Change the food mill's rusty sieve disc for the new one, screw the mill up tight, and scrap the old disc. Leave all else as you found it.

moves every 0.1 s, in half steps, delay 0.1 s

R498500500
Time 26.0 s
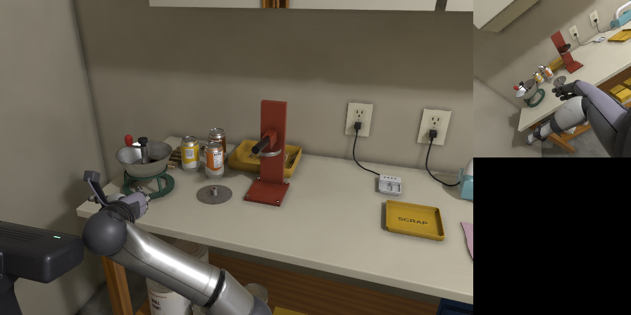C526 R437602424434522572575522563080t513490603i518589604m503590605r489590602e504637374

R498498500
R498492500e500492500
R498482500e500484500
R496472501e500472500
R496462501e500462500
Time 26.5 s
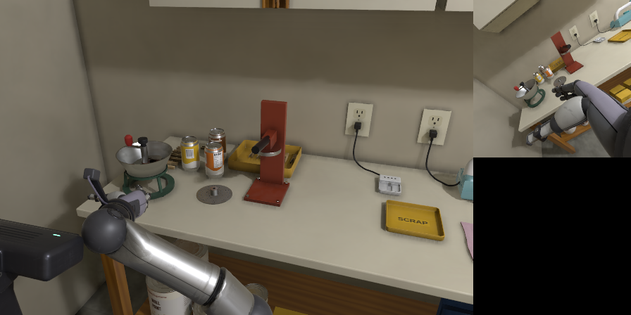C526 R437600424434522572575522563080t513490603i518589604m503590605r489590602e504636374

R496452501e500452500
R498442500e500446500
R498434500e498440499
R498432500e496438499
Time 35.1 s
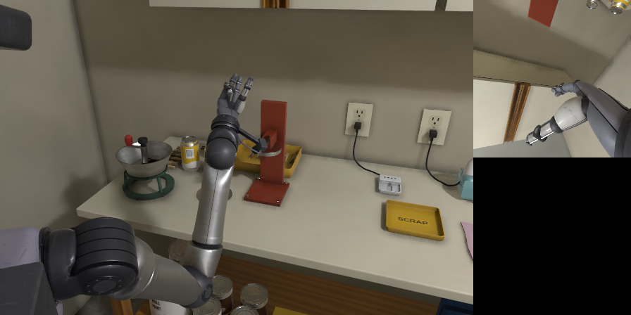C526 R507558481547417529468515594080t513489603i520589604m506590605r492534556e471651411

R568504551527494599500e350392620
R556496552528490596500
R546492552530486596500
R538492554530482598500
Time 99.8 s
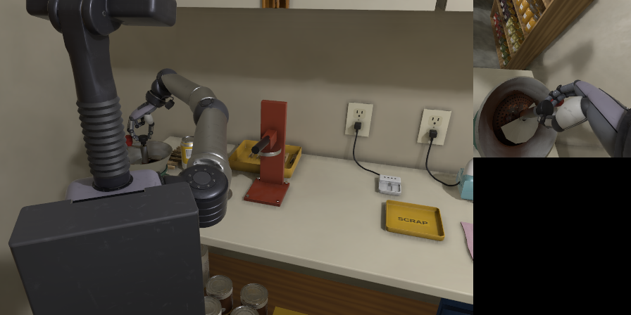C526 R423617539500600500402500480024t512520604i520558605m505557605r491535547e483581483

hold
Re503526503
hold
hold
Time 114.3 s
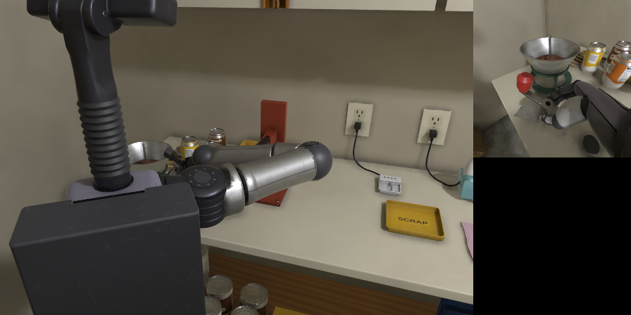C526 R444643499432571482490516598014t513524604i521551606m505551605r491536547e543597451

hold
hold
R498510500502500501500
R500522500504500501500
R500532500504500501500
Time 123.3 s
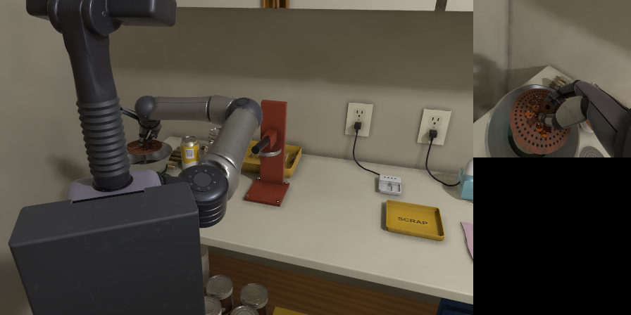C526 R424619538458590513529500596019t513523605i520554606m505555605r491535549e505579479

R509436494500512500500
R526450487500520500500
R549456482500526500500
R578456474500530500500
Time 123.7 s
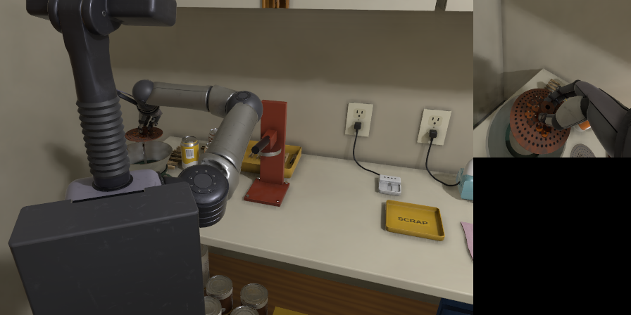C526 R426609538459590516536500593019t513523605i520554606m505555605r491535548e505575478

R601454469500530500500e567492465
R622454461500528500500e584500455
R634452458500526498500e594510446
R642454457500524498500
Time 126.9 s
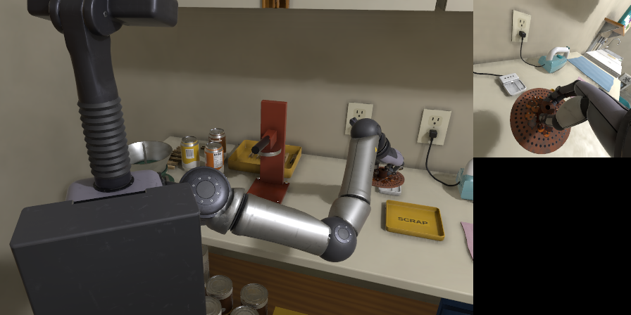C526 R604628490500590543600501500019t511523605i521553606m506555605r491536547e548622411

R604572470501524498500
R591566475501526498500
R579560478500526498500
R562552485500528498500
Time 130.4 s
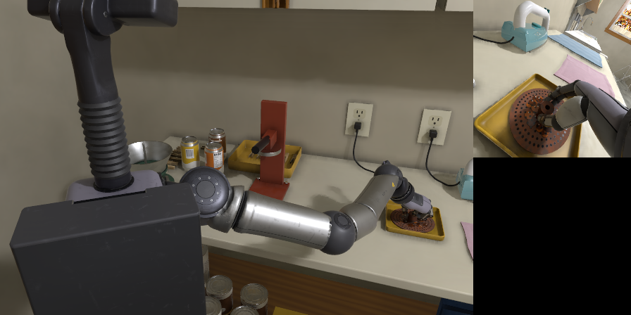C526 R626659484512591541595501470022t513520605i521555606m506556605r491536547e549621415

Rt500494500i500509500m500507500r500499504
Rt500496500r500497505
Ri499504499r500498506
Rr500499504
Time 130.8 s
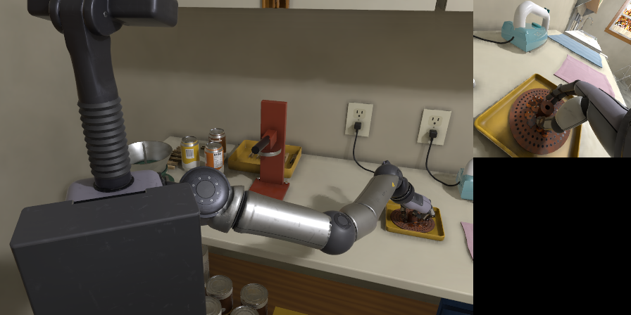C526 R626659484512591541595501470036t513515605i521564606m506563605r491534551e549621415

Rr500500503
hold
R498496500r500500502
R498494500
R498490500
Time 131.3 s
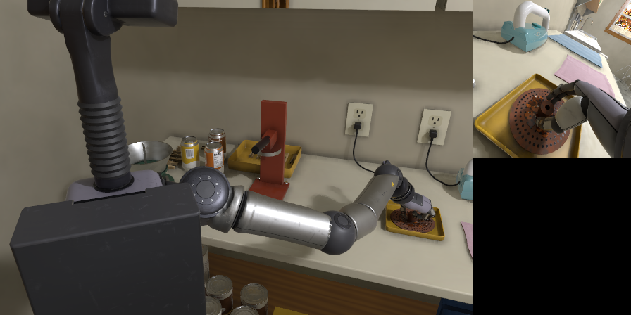C526 R627658484512591541595501470036t513515605i520563605m506564605r491534555e549621415

R498478500
R496464501
R492452502500494498500
R483446506500490498500
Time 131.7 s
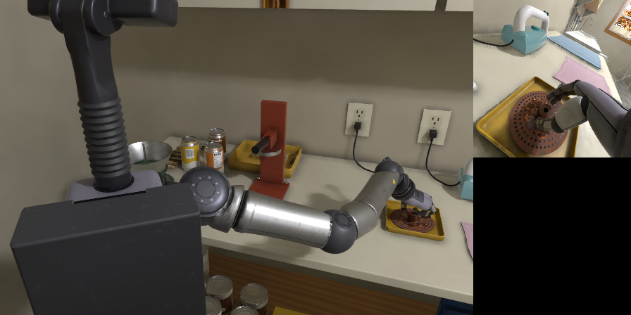C526 R627655484512591541595501470036t513515605i520564605m506564605r491534556e549620415

R467438514500484500500
R450430525500482500500e500498490
R429420536500482500500e500498494
R411412547500482500500e502496500
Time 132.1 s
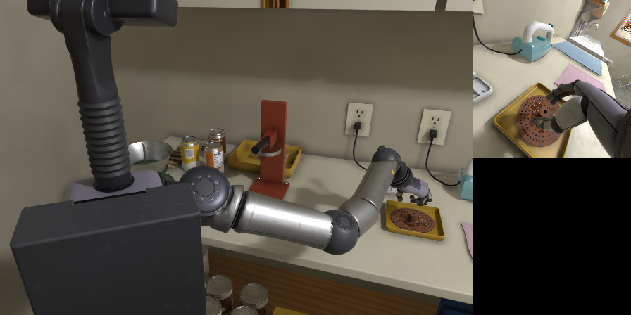C526 R621645487509591542597501478036t513515605i520564605m506564605r491534556e550619413

R396406555500484500500
R388404557500484500500
R383402560500486500500
R381402560500486500500
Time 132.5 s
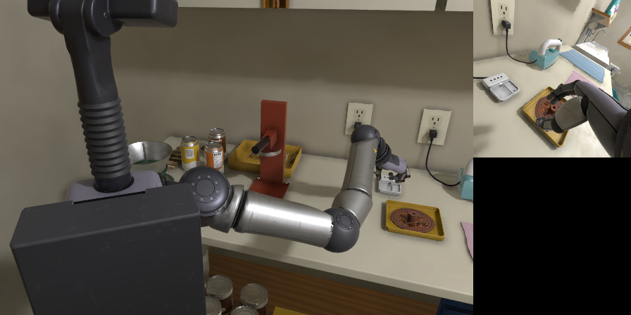C526 R605631495505590542599500486036t513515605i520564605m506564605r491534556e550618413

R379404561500486500500
R379408559500484500500
R374412558500482500500
R372416557500480500500
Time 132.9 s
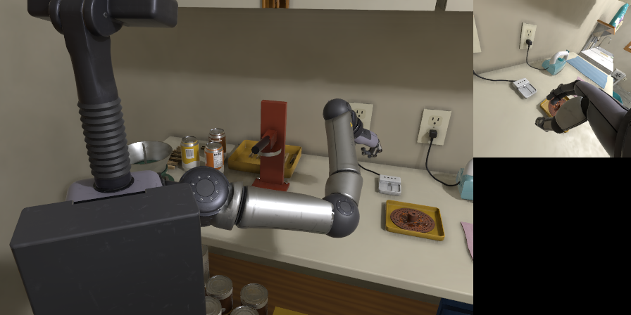C526 R587616504502590543600500494036t513515605i520564605m506564605r491534556e551613419

R365422554500480500500
R362428551500480500500
R357436548500478500500
R352444545500478502500
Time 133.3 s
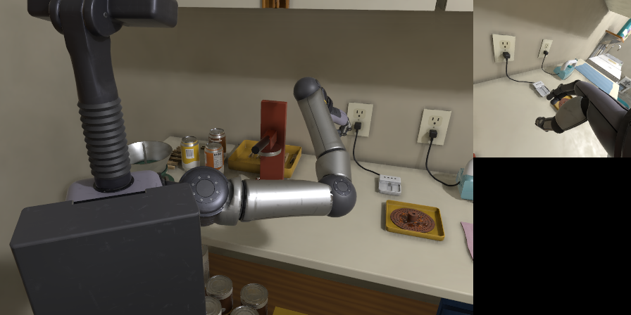C526 R565604513498590543600500505036t513515605i520564605m506564605r491534556e551606428

R349454540500478502500
R346462536500478500500
R343472531500478500500
R339482525500478500500
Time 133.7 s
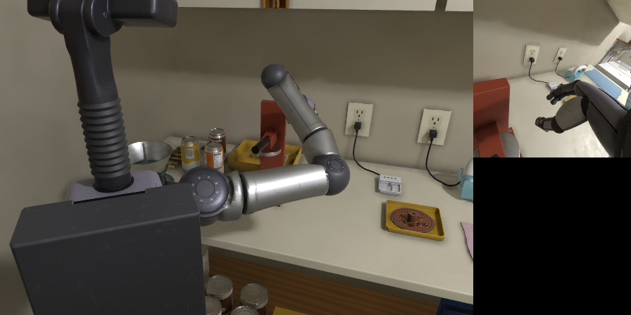C526 R542597519493590543599500517036t513515605i520564605m506564605r491534556e549598437

R338494522500478500500
R339504517498478500500
R339514515498480500500
R340524513500480502500
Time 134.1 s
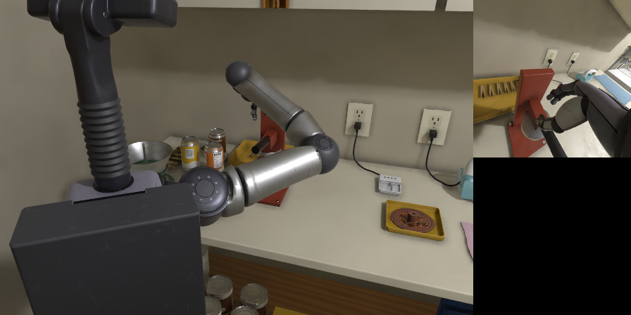C526 R516596523488590541596500528036t513515605i520564605m506564605r491534556e545590446

R344538512500480502500
R352554510500478500500
R372570509500476500500
R399586507500476500500
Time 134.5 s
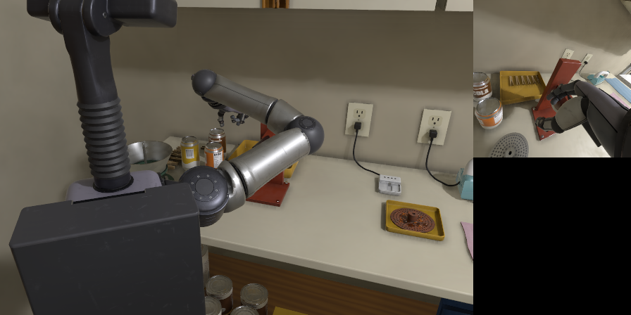C526 R492602525484590540592500539036t513515605i520564605m506564605r491534556e538583455

R433604504500476502500
R461618501500476502500
R481626499500478502500
R491626498500480500500
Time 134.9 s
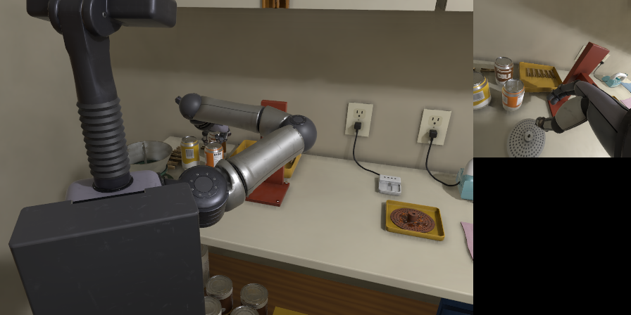C526 R481619526478590538586500550036t513515605i520564605m506564605r491534556e535584460

R495618497500484500500
R497608497500486500500e509536496
R499594496500488500500e507532496
R500580498500490500500e504528499
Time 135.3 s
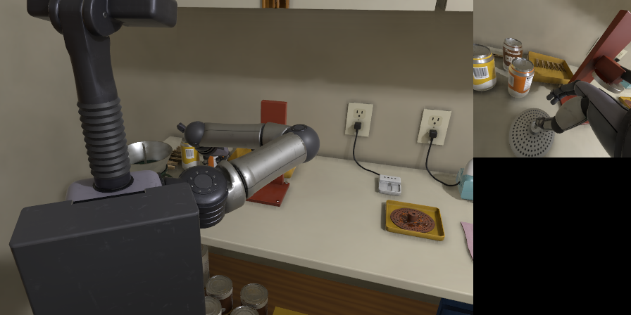C526 R480638526475590535582500558036t513515605i520564605m506564605r491534556e537590459

R500564498
R500550500500496500500
R500532498
R500516498500498500500
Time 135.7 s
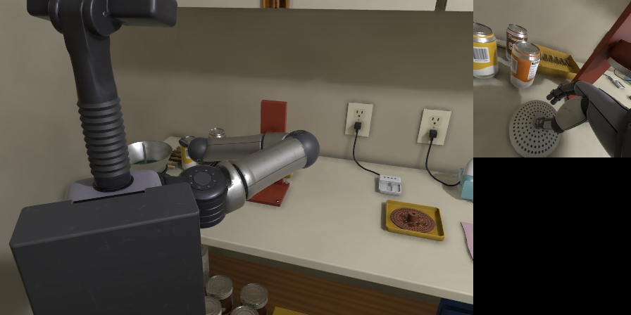C526 R480648526474590534579500561036t513515605i520564605m506564605r491534556e537593459

hold
hold
hold
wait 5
R499512496
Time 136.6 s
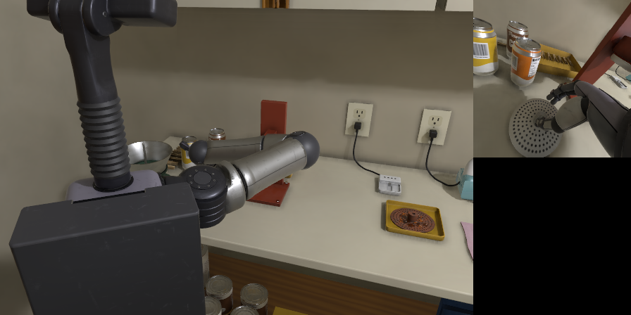C526 R480649525473590534579500561036t513515605i520564605m506564605r491534556e537594459

R499526496
R497538495
R497544497
R498542499
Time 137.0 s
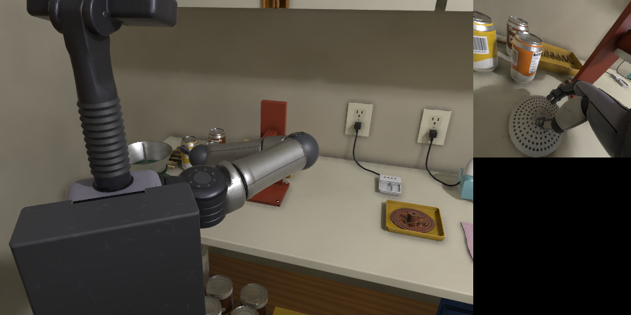C526 R480652525473590534579500561036t513515605i520564605m506564605r491534556e537595460

R500536498
R500524498
hold
hold
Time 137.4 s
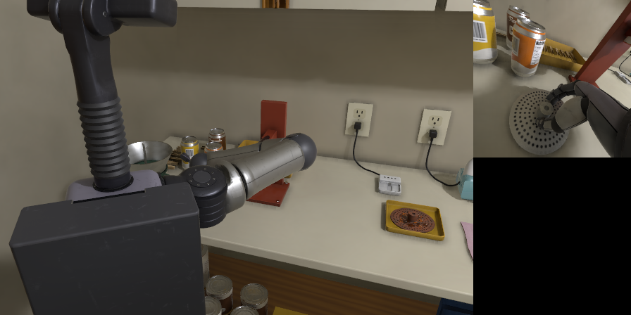C526 R480659525473590534579500561036t513515605i520564605m506564605r491534556e536596461

hold
hold
Rt500506499i500496500m500495500
hold
Rt500505500i500496500m500495500
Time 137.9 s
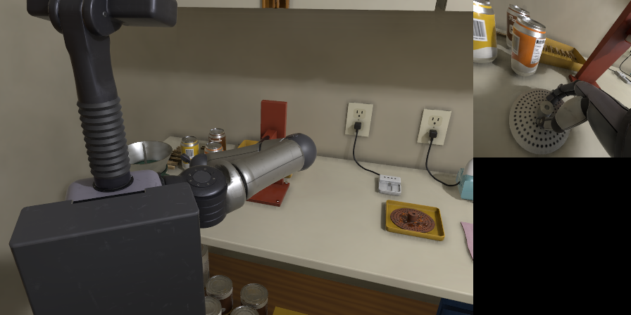C526 R480659525473590534579500561031t513517604i520562605m506561605r491534556e536596461

Rt500503500i500496500m500495500
Rt500503500m500495500
Rt500504500i500496500m500495500
Ri500496500m500495500
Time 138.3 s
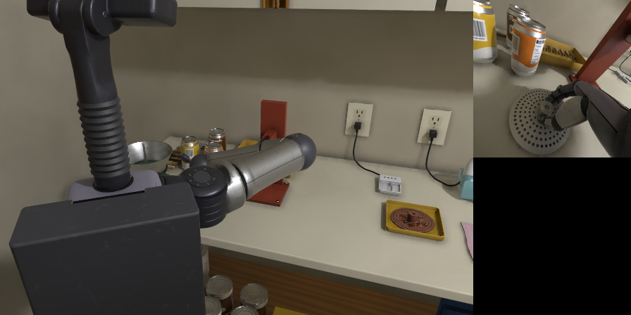C526 R480659525473590534579500561023t513521604i520557605m506556605r491534556e536596461

Rt500499500i500496500m499500500
Rt500502499i500501500m500499499
Rt500507498i500499499m500497498r500500499
Rt501512497i500497499m500495498r500500497
Rt500508499m500496499
R498492500r500500498
R498478500r500500498
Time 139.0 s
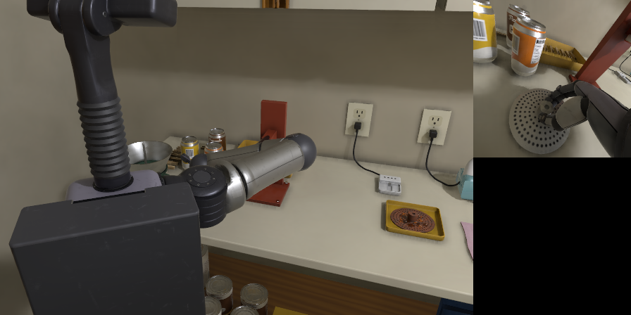C526 R480659525473590534579500561019t513523604i520555605m505554605r491534553e536596461

R498458500500498500500t501507498r500500498
R498436499500492500500r500500498
R498414499500488500500
R500392498502482500500t501508498m499495498r500501498
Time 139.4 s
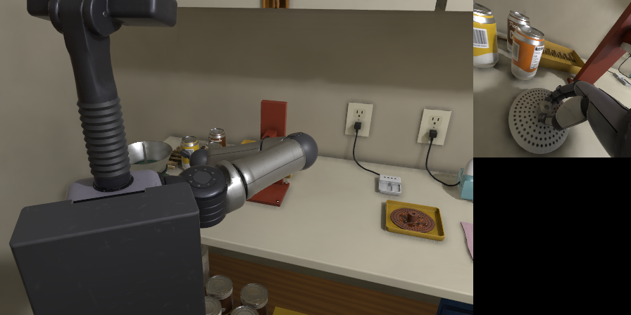C526 R480655525473590534578500562019t513523604i520555605m506554605r491534551e537595460

R492376502502476500500t501509498i499496499r500501498
R479370505500472500500t501510498i499495499m500494498r500501498
R455374511500468500500t501511498r500501498
R428384518500468500500
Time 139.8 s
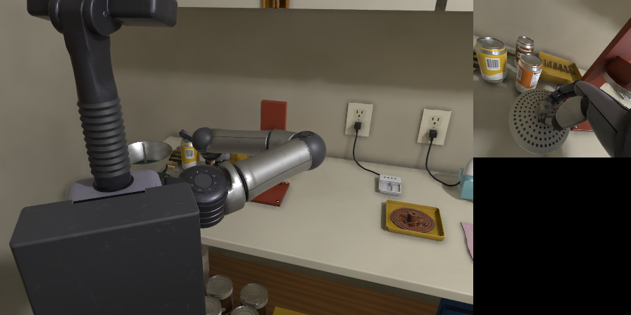C526 R480639525470590532572500569019t513523604i520555605m505554605r491535549e540592455

R401398525500468500500t501511497e456456548
R379416528500468500500
R366434531500472500500
R358448533500474502500
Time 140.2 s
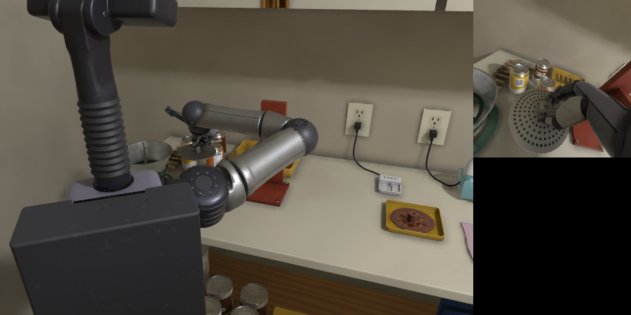C526 R466620529465590525557500582018t513523604i520555605m506554605r491536547e534585461

R360460533500478502500
R367468529500480502500
R379478526502482500500e409478549
R390484523502482500500e417488541
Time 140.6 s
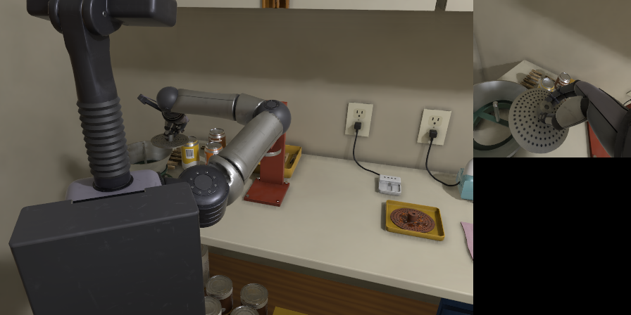C526 R447614533462590520547500588018t513524604i520555605m506554605r491536547e519577472

R404492520502482500500
R420500518500480502500
R439510513500480502500
R463518507500484502500
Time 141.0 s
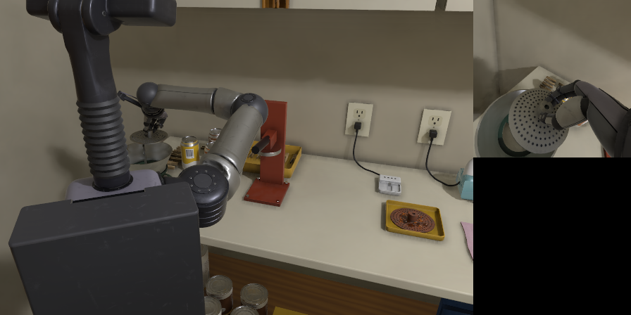C526 R428612537460590516537500593018t513524604i520555605m506554605r491536547e507576477

R482520502502488500500
R494514500502494500500
hold
R497500497
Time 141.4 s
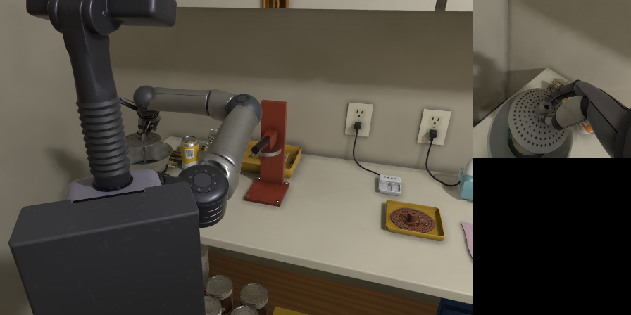C526 R424615539458590513529500596018t513524604i520555605m506554605r491536547e504577479

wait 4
R499496496
hold
hold
R499500496500500498500
R499504496501500496500
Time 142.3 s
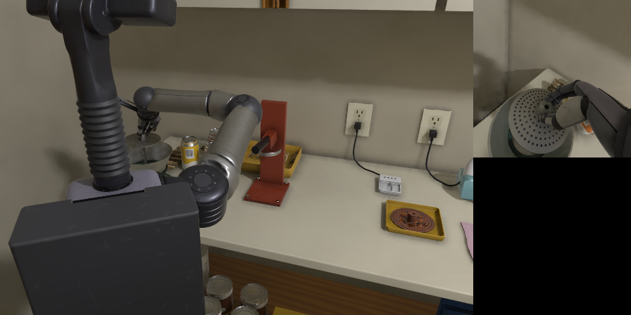C526 R424615538458590513529500596018t513524604i520555605m506554605r491536547e504577479

R499508496500500494500
R499510496502500493500
R499512496
R499512496501500496500
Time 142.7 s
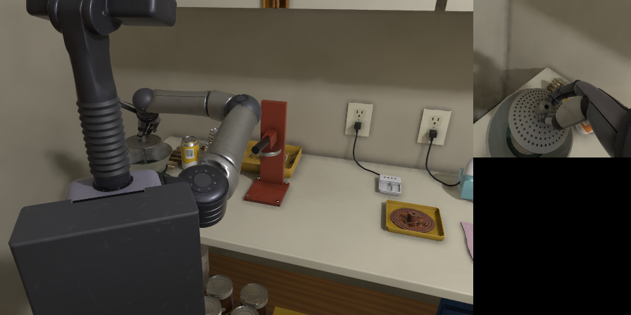C526 R424616538461591513529498596018t513524604i520555605m506554605r491536547e504577479

R499512496
R497512497
R497510497
hold
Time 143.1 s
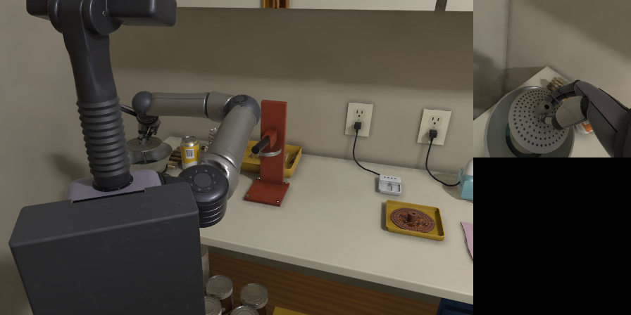C526 R424619538462592514529498596018t513524604i520555605m506554605r491536547e503577479

hold
hold
hold
R500512498
R500526498
